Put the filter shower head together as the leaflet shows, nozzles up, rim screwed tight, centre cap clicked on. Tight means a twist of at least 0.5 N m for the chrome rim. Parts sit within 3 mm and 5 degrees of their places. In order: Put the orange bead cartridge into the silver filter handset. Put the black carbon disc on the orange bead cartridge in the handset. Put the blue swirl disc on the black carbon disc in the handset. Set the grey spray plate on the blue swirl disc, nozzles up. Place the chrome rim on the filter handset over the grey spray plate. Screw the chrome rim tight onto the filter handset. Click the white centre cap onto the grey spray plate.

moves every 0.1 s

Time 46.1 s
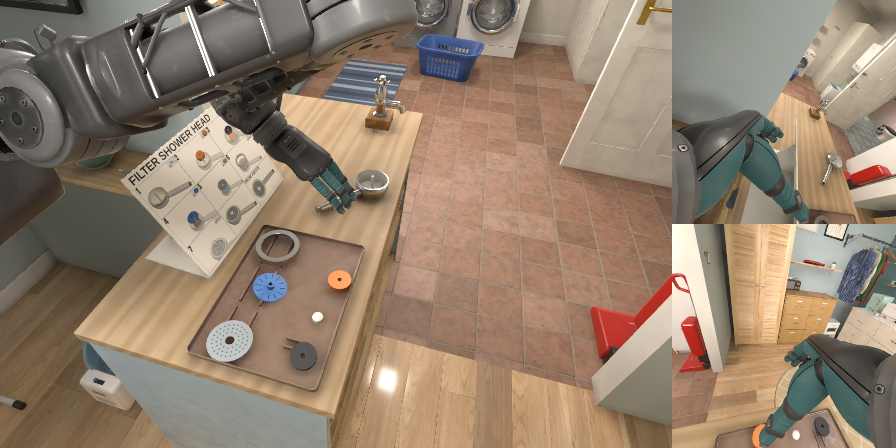C544 R499613400532592523569494427096t515488623i521606624m504606625r487607622e507519349 L390604470583551480492475404096t515512623i521394624m504394625r487393622e299629401

hold
L502494503501500501500
L505485507502500502500
L510473513504500502500
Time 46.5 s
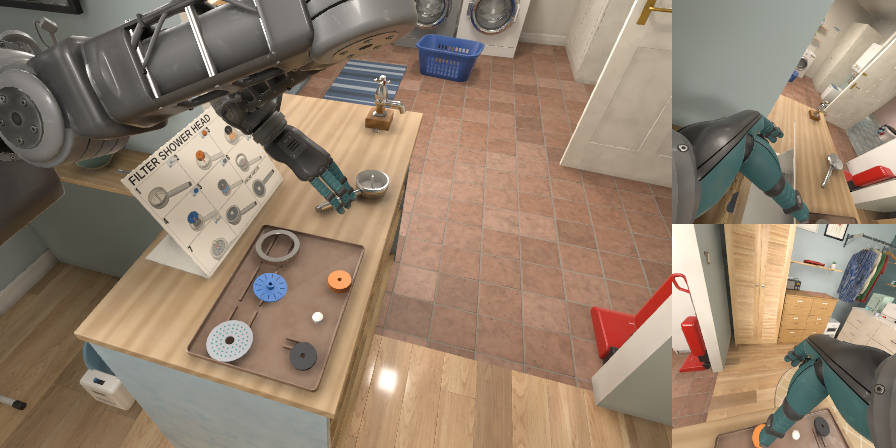C544 R499614400532592523569494427096t515488623i521606624m504606625r487607622e507520349 L391600472583553481493477403096t515512623i521394624m504394625r487393622e300628404

L514462517505500503500e513486549
L516455520506499504500e512478560
L515454521506499505500e518475556
L516455520506500505500
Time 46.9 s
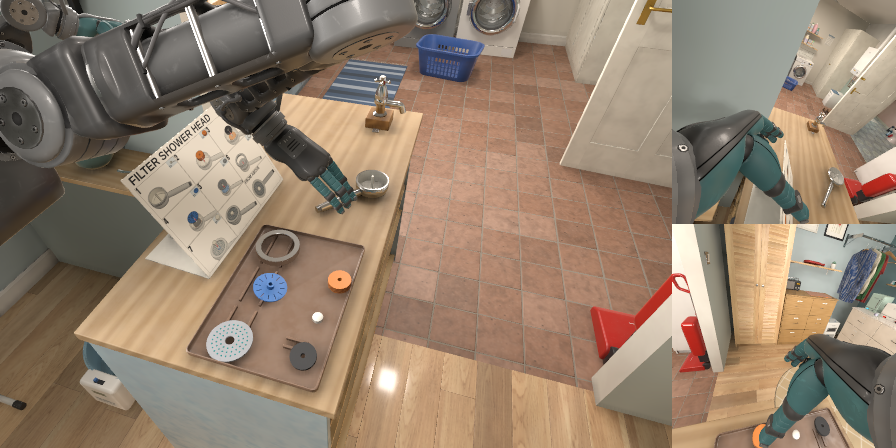C544 R499614400532592523568494427096t515488623i521606624m504606625r487607622e507520349 L398581481579560487495485401096t515512623i521394624m504394625r487393622e307620427

L517455520506500504500e518467549
L516455521506499504500e512461548
L515455521506499504500e513459543
L516457518506500504500e510457538
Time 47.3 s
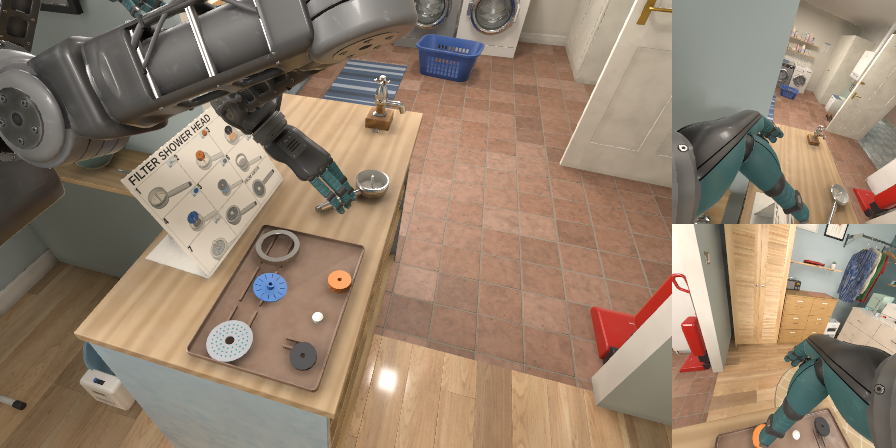C544 R499614400532592523569494427096t515488623i521606624m504606625r487607622e507520349 L405562490575566493496493400096t515512623i521394624m504394625r487393622e314604447

L514461517506500504500e509460530
L510468515505499503500e511469520
L508477510503499502500
L505486506502500501500
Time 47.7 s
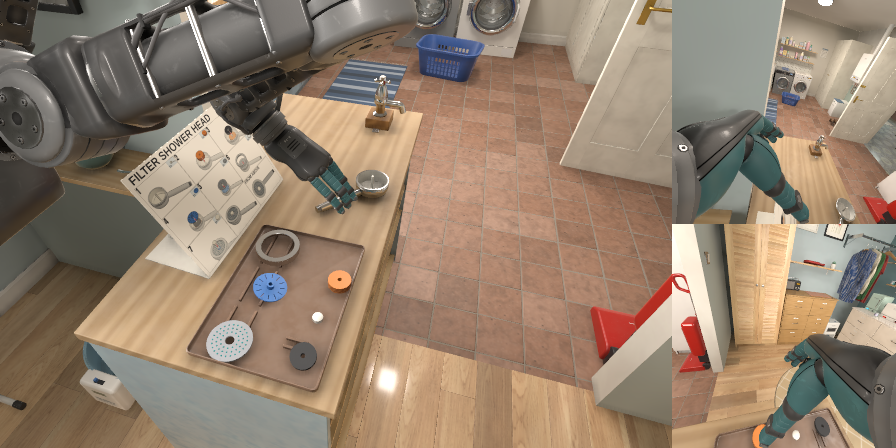C544 R499614400532592523568494427096t515488623i521606624m504606625r487607622e507520349 L409550495572570497497499400096t515512623i521394624m504394625r487393622e319590457

hold
hold
hold
L500500500
hold
